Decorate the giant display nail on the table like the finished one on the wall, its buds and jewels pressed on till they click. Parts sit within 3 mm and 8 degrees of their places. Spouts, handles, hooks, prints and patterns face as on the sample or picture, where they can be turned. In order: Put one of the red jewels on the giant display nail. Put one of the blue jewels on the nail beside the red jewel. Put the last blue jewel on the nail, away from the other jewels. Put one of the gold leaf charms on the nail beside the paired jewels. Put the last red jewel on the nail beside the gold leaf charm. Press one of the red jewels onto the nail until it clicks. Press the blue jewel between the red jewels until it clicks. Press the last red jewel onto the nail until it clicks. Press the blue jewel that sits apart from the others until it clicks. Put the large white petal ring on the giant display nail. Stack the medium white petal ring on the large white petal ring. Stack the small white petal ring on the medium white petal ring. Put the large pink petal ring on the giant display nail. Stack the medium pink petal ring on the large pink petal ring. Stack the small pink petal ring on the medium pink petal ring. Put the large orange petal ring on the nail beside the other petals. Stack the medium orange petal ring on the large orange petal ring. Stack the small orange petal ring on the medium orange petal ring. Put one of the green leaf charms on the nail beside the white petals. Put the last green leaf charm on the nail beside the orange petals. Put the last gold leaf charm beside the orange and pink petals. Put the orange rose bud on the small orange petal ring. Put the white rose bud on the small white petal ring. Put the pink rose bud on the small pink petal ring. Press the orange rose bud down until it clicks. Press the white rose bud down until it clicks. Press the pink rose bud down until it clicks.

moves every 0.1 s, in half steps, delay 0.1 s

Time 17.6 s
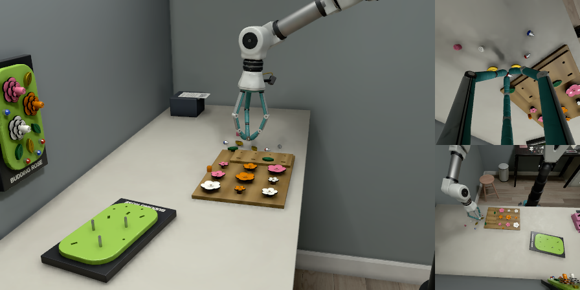C520 R523606560494600494512495401007t500492698i511504699m489504699e603491536

R450488420491454521500
R448490419491454521500
R447492421493454521500
R447494421493456523500
R447494421495456525500
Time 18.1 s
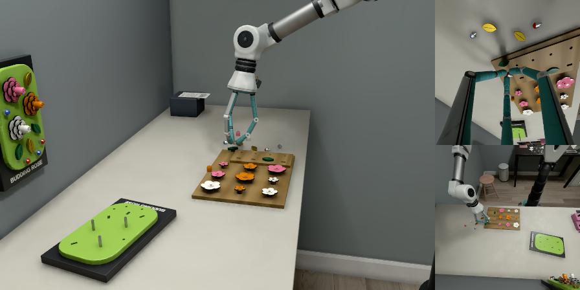C520 R510604542482597484547494412007t500492698i510504699m489504699e601492535

R450494420497456526500
R447492421498456526500
R448494419498456526500
R447494421498458528500
R448494419500458529500e477518495
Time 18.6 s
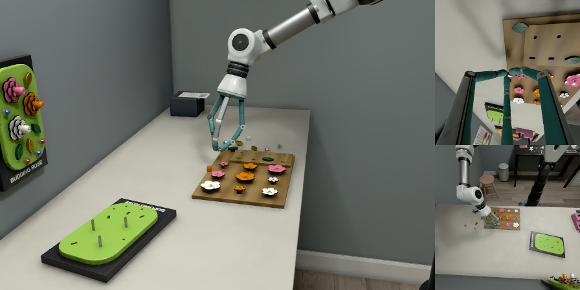C520 R498603526472593475572503431007t500492698i510504699m489504699e598495535

R447494421502458531500
R447494421502458531500m509499497
R447494421503460531500
R447494421503460531500t500501500
R447494421505462532500m509498497
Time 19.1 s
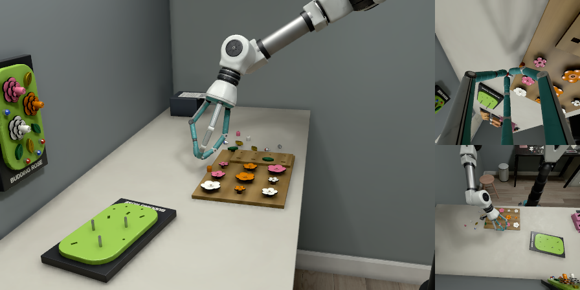C520 R486602510462586466587520455007t500493698i510504699m490505699e594499534

R447494421505462534500
R448496419505462534500t500502499
R448496419507464536500
R448494419509464537500
R447494421509466537500
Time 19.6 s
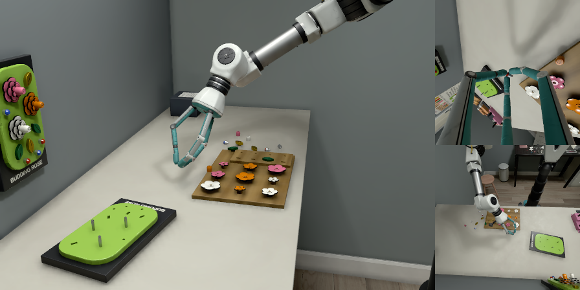C520 R474601494453577458588543480007t500493698i510504699m490505699e589506531

R445494421510466537500
R445496421510468537500
R446496419510468539500e472550476
R448496419510468539500t500501500e475556472
R447496421512470539500
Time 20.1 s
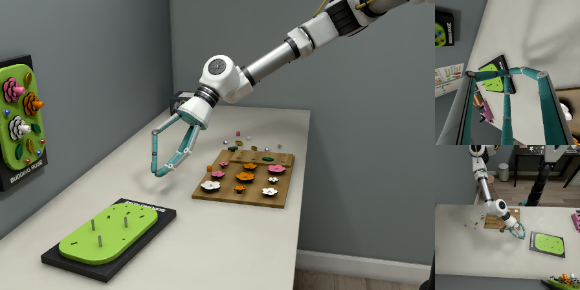C520 R464600479446569452578562501007t500493698i510504699m490505699e584514528

R447498421514472540500
R445500421514472542500
R447504421514474542500
R450508426514476540500
R459514436513480534500
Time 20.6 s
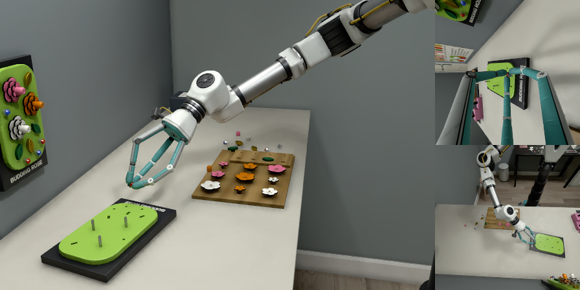C520 R451600462439556445553581524008t500492698i510504699m490505699e577529518

R468518450511486527500
R479520465506490518500
R490516481504496511500
R496506491
hold
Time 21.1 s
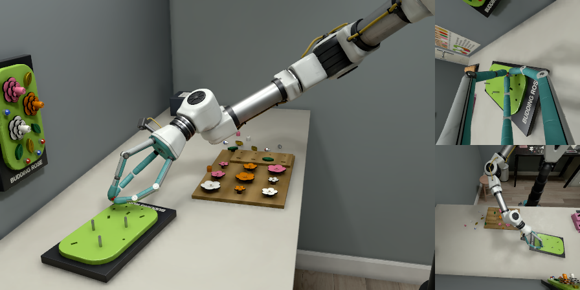C520 R445603454436550442537587533008t500492698i510504699m490505699e575538512

hold
Ri491498497
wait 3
R502498498
hold
hold
R502506500
R500512502
R498514500
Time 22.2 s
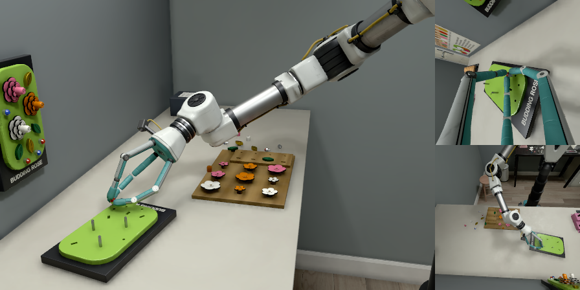C520 R445604454435550442537587533008t500492698i510504699m490505699e575539511

R495510495
R495506493
R498504491
R499502494
R501502496
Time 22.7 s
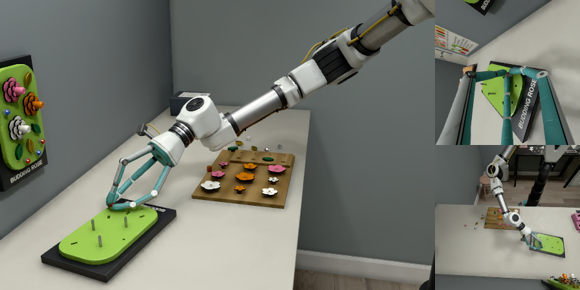C520 R444606454435550442537587533008t500492698i510504699m490505699e574540510

R502502498t500502499i490499497
R504502501
R506500501
R505500503i491499497
R507500504
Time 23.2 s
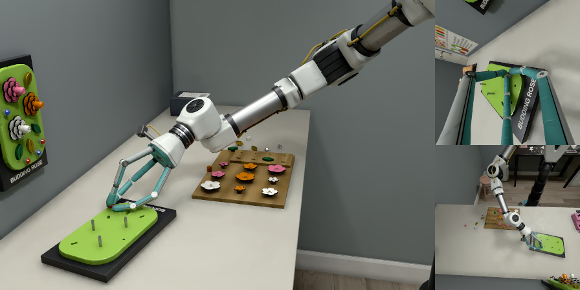C520 R444607454435550442537587533007t500492698i510504699m489504699e575541509

hold
R506500501
hold
hold
hold
Rt500501500i496500499m505500499
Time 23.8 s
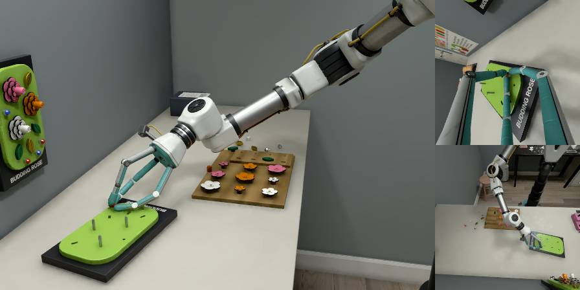C520 R445607454435549442537587533007t500492698i510504698m489504699e575541510

Rt500501500i501500500m501500500
Rt500499500m499501500
Rt500498500i501501500m499501500
Rt500497500i502502500m498502500
hold
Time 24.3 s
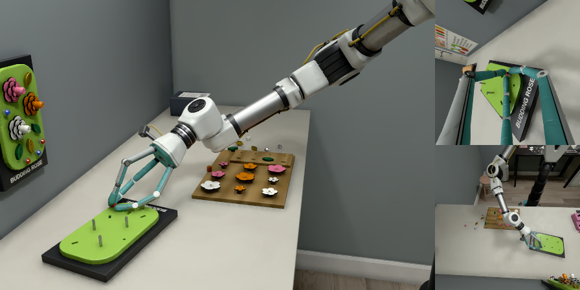C520 R445607454435550442537587533010t500490698i511503698m488503699e576541510

Ri502503500m498503500
hold
R500488498i502504501m498504501
R502470498m498504501
R510450508499502494500m498504501
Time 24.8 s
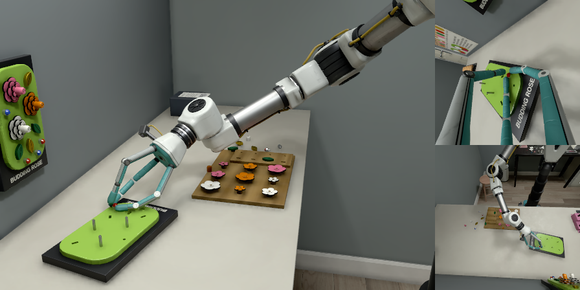C520 R445606454435550442537587533015t500489698i514506699m486506699e576540510

R529434527496508483500t500499500i500501500m500501500
R549436549492516472500t500495501i502501500m499502500
R566452565488522463500t500494501i502502500
R572470573486524460500t500495501
R574482575486526458500e540416552
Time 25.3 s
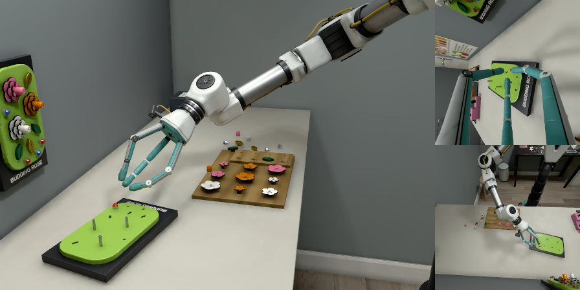C520 R453597463438557446553581525022t500483699i516508699m485509699e579528520

R574488575488526459500
R574492575490528459500
R574496575490530461500
R574496575490532461500
R574496575490532461500
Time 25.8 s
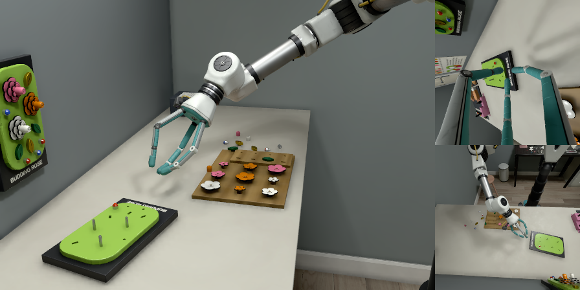C520 R470596480446570453578562503023t500482699i516509699m484509699e589509531

R574496573492532461500
R574498573494534462500
R574498573493534464500
R574498573495536464500
R574498573495536464500
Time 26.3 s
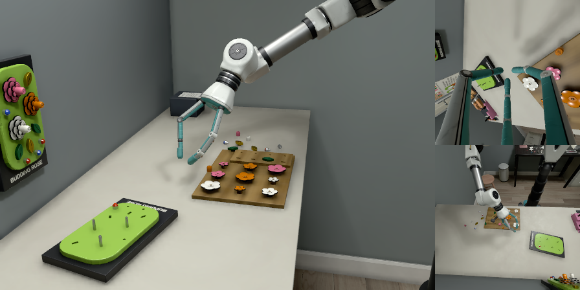C520 R484597495454579459589542482023t500482699i516509699m485509699e596501534

R572496575497538467500
R572498575497538467500
R572498575497540467500
R574498575499540467500
R574498575500540469500
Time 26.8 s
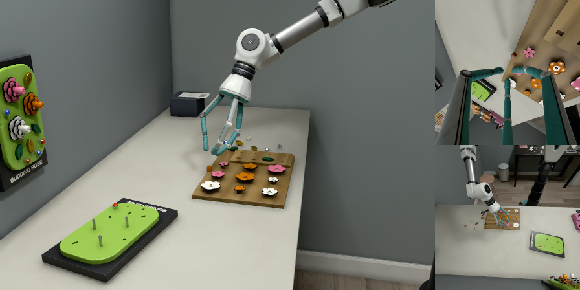C520 R501598513465588469587518454023t500482699i516509699m485509699e607495536

R574498573502542470500
R574498573502542472500
R572498573502542472500
R572498573504542472500
R572498573506544473500
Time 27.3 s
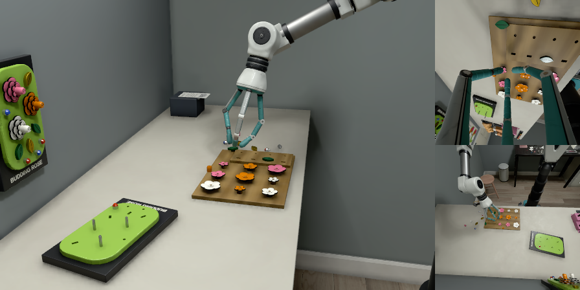C520 R515598527474594477574504433023t500482699i516509699m485509699e614492536

R572498573505544475500
R572498575507544475500
R574500575507544477500
R572500573509544477500
R574502573511546478500
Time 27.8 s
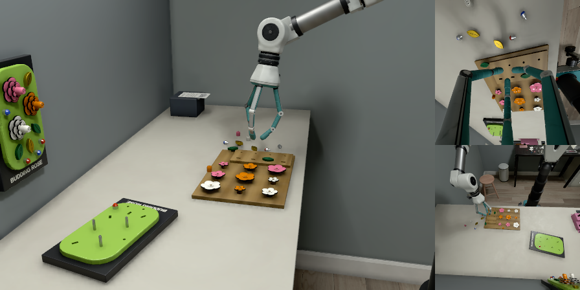C520 R532599545487598488547496412023t500482699i516509699m485509699e621490536

R572504573510546480500
R569510570512544482500
R564514565512540484500
R553520550511532486500
R538522535508522490500
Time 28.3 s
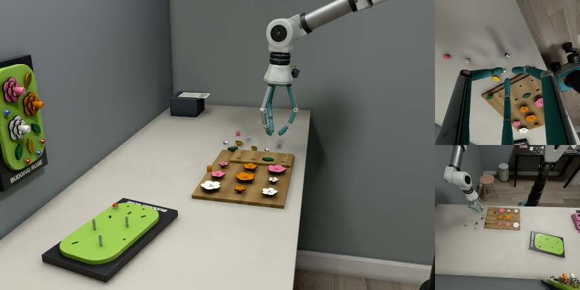C520 R546602560497600498518498402023t500482699i516509699m485509699e625489535

R522520521506514493500
R510512508
hold
hold
hold
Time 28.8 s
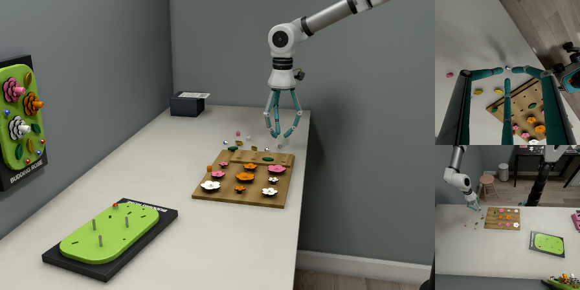C520 R549605563500600500512500401023t500482699i516509699m485509699e624490535

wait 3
R501496496
hold
hold
R502510502
R502524509
R502538511
R502540511
R503538505
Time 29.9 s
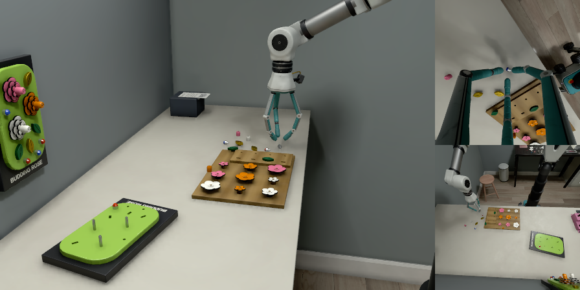C520 R549608564500600500512500401023t500482699i516509699m485509699e622491535

R502532500
R502520498
hold
hold
Rt500502500i499499500m501499500
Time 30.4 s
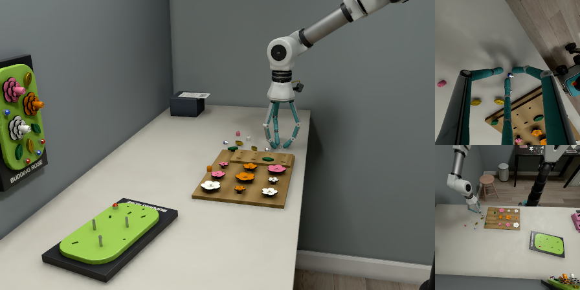C520 R549615565500600500512500401023t500482699i516509699m485509699e619493536

Rt500504500i497498500m503498500
hold
Rt500504500i497498500m503498500
Rt500504500i497498500m503498500
Ri497498500
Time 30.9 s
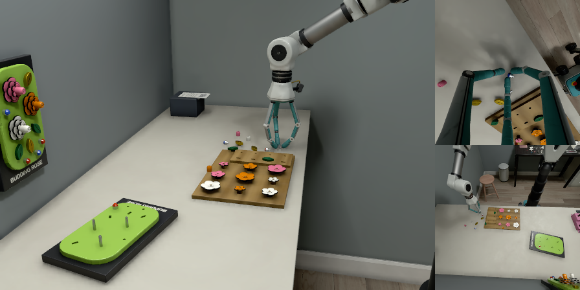C520 R549615565500600500512500401014t500488699i512507699m488507699e619493536

Rt500502499i496498499m504498499
Rt500504498i492496497m508496497
hold
Rt500504499i492497497m508497497
R501496496
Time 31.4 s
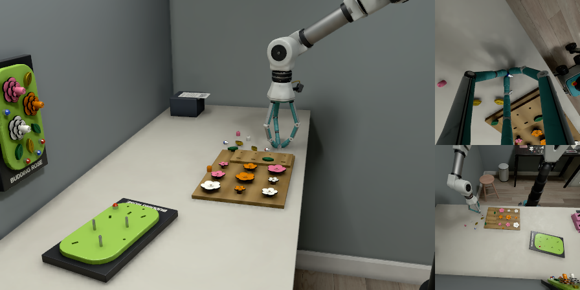C520 R549615565500600500512500401007t500492697i511504698m490504698e619493536

hold
hold
R497478493500500502500
R491460486499496504500
R475446466496484509500
R457446442493472513500i492498498m508498498
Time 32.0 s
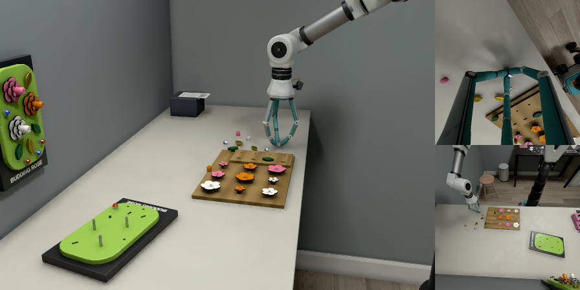C520 R548612564499600500513500401007t500493697i511504698m490504698e620492536

R439456423492462519500
R429468413493458521500
R427478413495456523500
R427486411495456525500
R427490411494454527500
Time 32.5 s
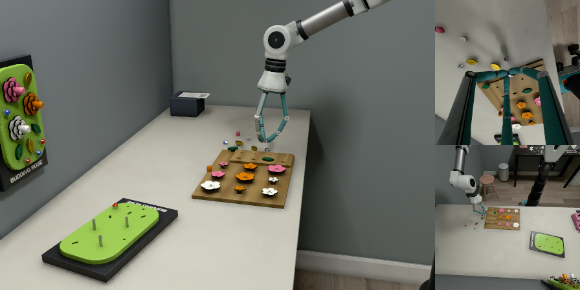C520 R533604547485599493542500409007t500493697i511504699m490504699e622491535

R426492408496456528500
R425492410498456528500
R425492410500458529500
R427492411502456529500
R427492411504458529500e467508501
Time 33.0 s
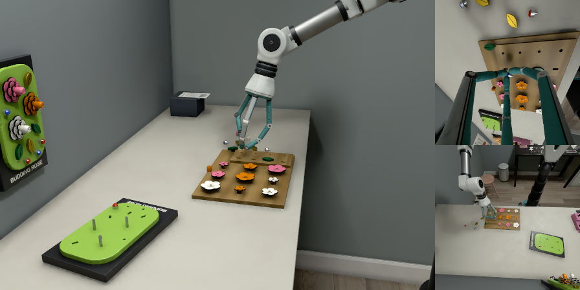C520 R516603529470594485567510426007t500493697i511504699m490504699e617493536

R427492411503458531500
R427494411505460532500
R428494409505460532500
R428494409507460532500
R426494408509460533500
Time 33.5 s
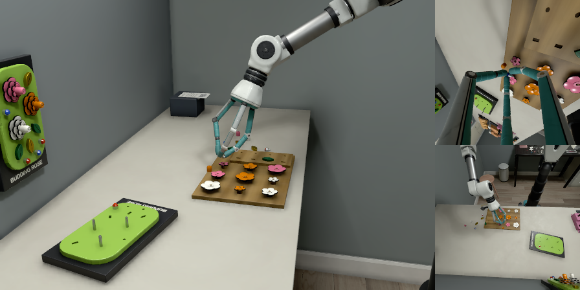C520 R501602513457588478580526446007t500493697i511504699m490504699e611495536

R426494408511462533500
R425494410511464535500
R427494411513464535500
R425494410513466535500
R426494408515466536500
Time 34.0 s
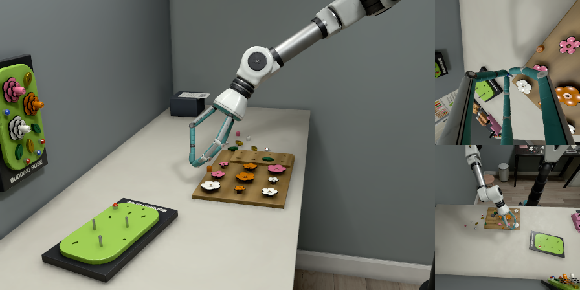C520 R485601495444578472583549472007t500493697i511504699m490504699e602500535

R426494408515468536500
R426494408516468538500
R428496409518470539500i491498497
R428498407520470539500
R426498406520472539500m509499497
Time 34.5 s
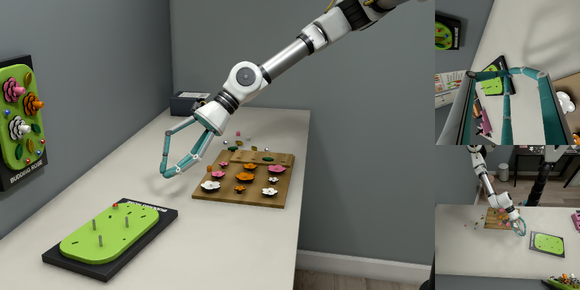C520 R468600477433566466571570497007t500493697i511504699m490504699e592510531

R426500408520474539500
R433506414519478537500
R441512424518480532500
R455518441513486525500
R472520459511490517500
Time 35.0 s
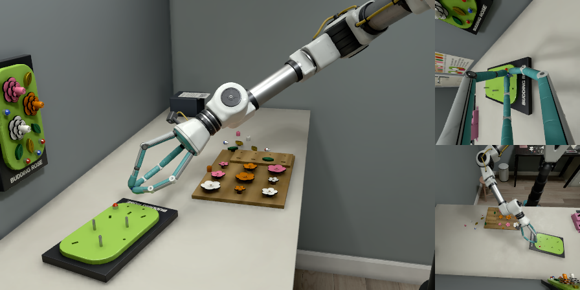C520 R452601459424552461549585519006t500493697i511504699m490504699e583530520

R486514479506496509500
hold
R499500494
hold
hold
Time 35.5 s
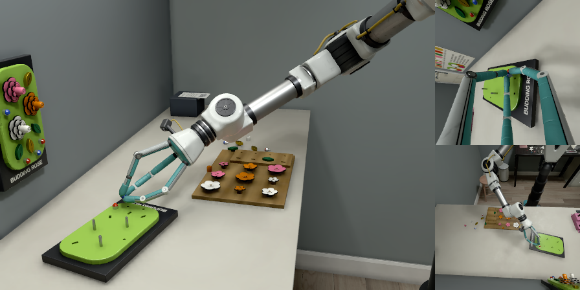C520 R450603457423550461545586523006t500493697i511504699m490504699e583535517

R505502495
R509508494
R506510491
R500508490i491499497m508498497
R496504489
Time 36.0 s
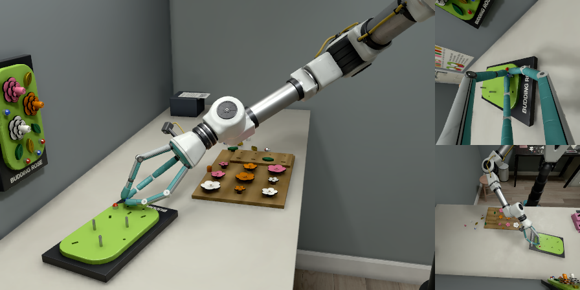C520 R451605456423550461545587523006t500493697i511504699m490504699e584537516

R498504491
R499502494
R503502497
hold
R505502497
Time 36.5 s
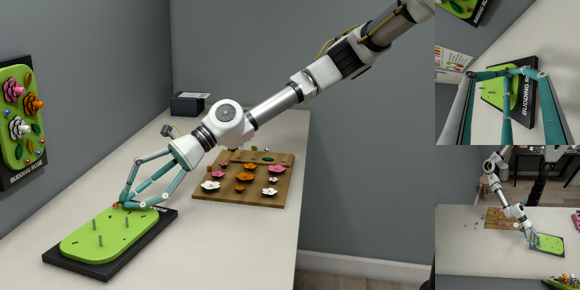C520 R450606456423550461545587522007t500493698i510504698m490504698e584538515

R505498497
R507498497i492498498m509499498
R508496500
hold
Ri491498497
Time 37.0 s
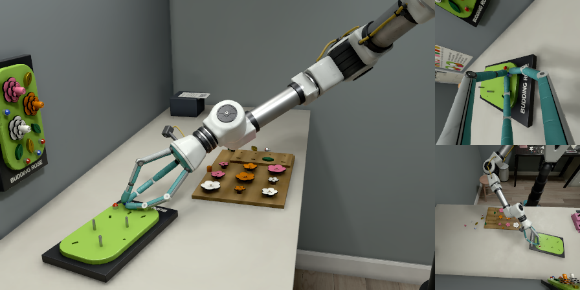C520 R451607456423550461545586523006t500494697i511504699m490504699e585539515

hold
hold
Ri493499498m506499498
R503496497t500501500i498500499m502500499
Rt500499500i501500500m499500500
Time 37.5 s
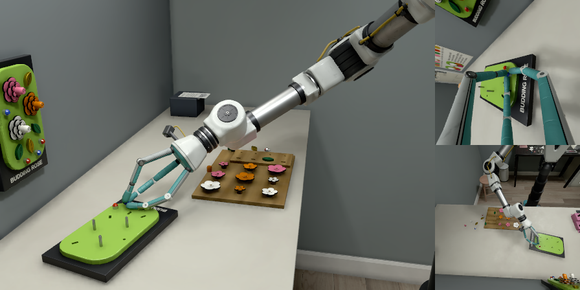C520 R451607457423550461545587522007t500494697i511504699m490504699e585539515

Rt500498500i501501500m499501500
Rt500497500i501501500m499501500
Rt500497500i502502500m498502500
hold
Ri502502500m498502500
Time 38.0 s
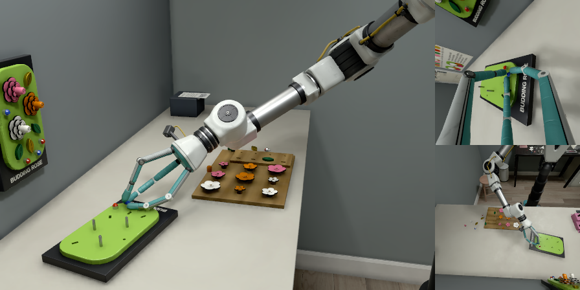C520 R452607457423550461545587522012t500490697i514505699m488505699e585539515

R501494496m498502500
R501478496
R503460503
R515440528502502492500t500498501
R530434560502504482500t500494502i501502501m498502501
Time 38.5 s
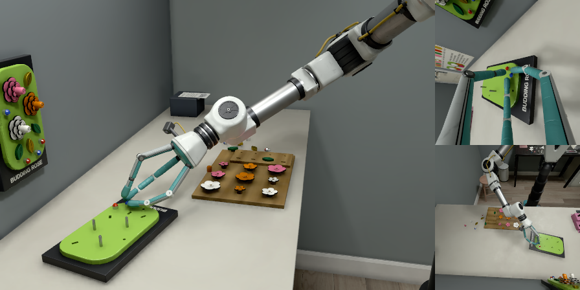C520 R452603457423551461545586522015t500489698i515507699m486507699e584533519

R543442595504506472500t500493502e508370567
R553460614503508466500
R560476623504510464500t500497500i501501500
R561486628504512462500m500501500
R561494628506512462500
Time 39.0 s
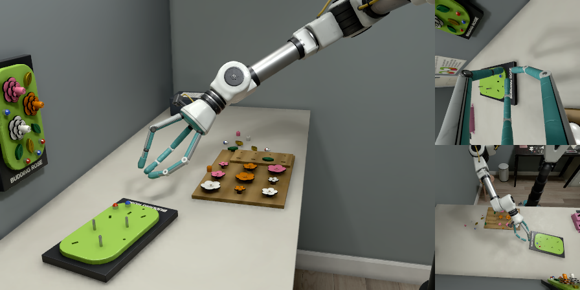C520 R462596478432565466562576521023t500482699i516509700m484508700e587514529

R559496627506512462500
R559498627508512463500
R557496627508512463500
R556496629508514463500
R559498627508514465500e505470507
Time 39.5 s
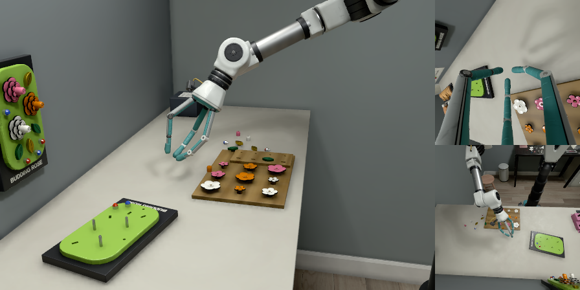C520 R475597505449582474581556518024t500482699i516509700m484509700e594504533

R559498627509516465500e503476505
R559498627511516466500e495478503
R557498627511516466500e490486500
R557498627511516466500e482488498
R557498627511516466500e472492496
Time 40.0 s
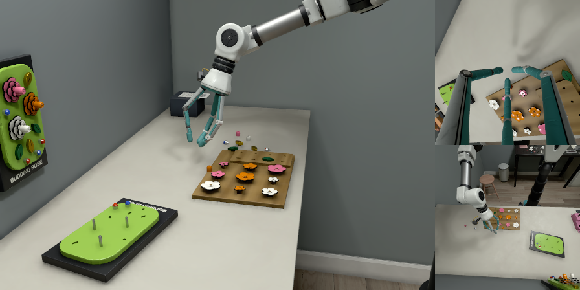C520 R488598532468593484593534511024t500482699i516509700m484509700e595499534

R557500627513516466500e462494494
R557502627515516466500
R555506624515516468500
R551510613515514470500
R546518600514514474500
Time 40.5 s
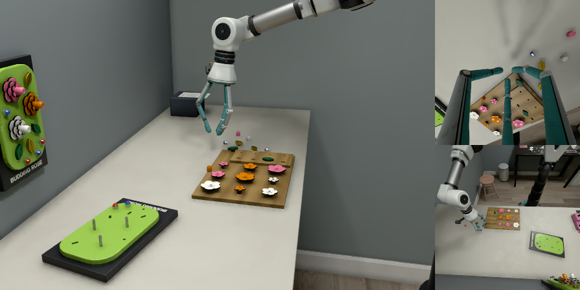C520 R501600559489599494599511502024t500482699i516509700m484509700e589497533

R534522573510510482500
R523524546509506488500
R514516521
hold
hold
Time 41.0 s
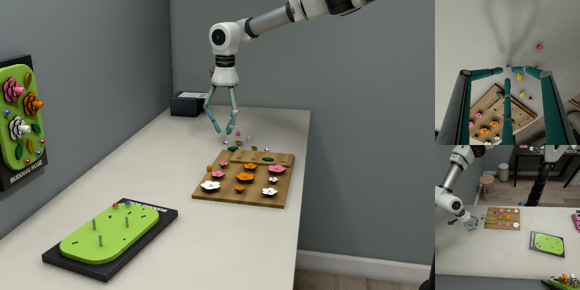C520 R507605572500600500600500497024t500482699i516509700m484509700e581500530

hold
hold
R496510499
R492526500
R489538502
R492542500
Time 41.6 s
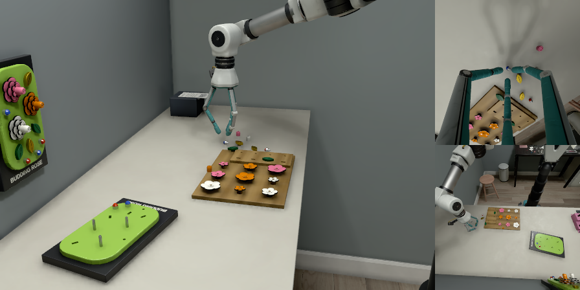C520 R506607573500600500600500497024t500481699i516509700m484509700e578503529

R496538499
R500530498
R501518496
hold
R503500495
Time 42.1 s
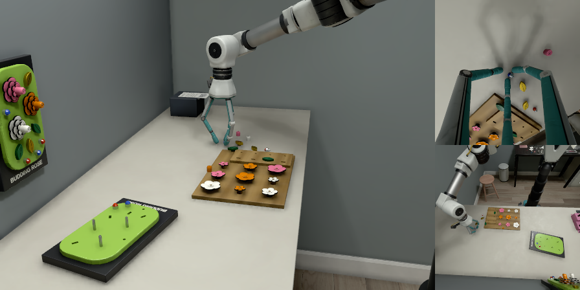C520 R505614573500600500600500497024t500482699i516509700m484509700e575507526

Rt500502500i497499500m502498500
Rt500504500i495498500m504497500
Rt500504500
Rt500504500i495498500m504498500
Rt500500501i499499500m501500500
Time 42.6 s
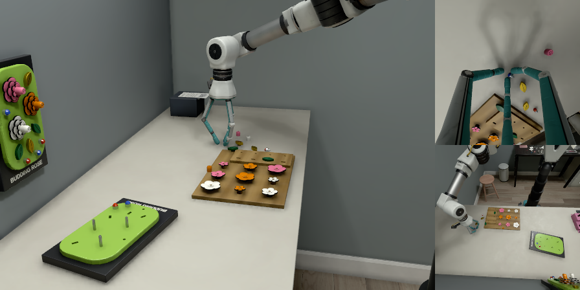C520 R505615573500600500600500497016t500486699i512507700m488507699e575507526

Rt500504499i494496498m506497498
Rt500505498i492495497m509495497
Rt500507498i490495497m510495497
Rt500504499
hold
